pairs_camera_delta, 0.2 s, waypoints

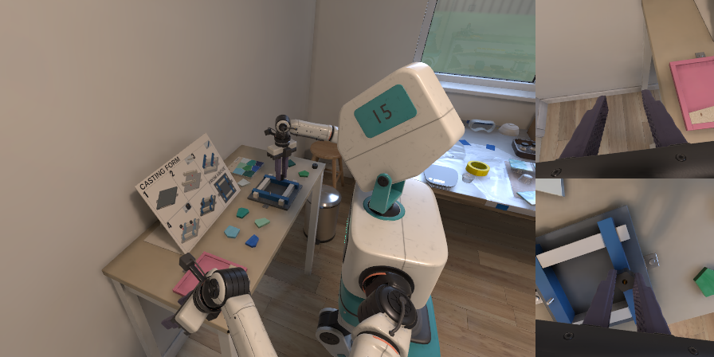R 62 -11 1403, 0 82 57, 79 -35 51, 24. L -221 324 741, -58 48 66, 41 -52 75, 50. Base. Camera 844, 0 -82 -57

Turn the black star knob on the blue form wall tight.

R: position x=-1 y=-1 z=+2 rotation rx=+0.2 ry=+42.6 rz=+29.4 grip=-24 | L: position x=+0 y=+0 z=+0 rotation rx=-0.1 ry=-0.1 rz=+0.0 | base forward=+0 left=+0 turn_left=+0.0
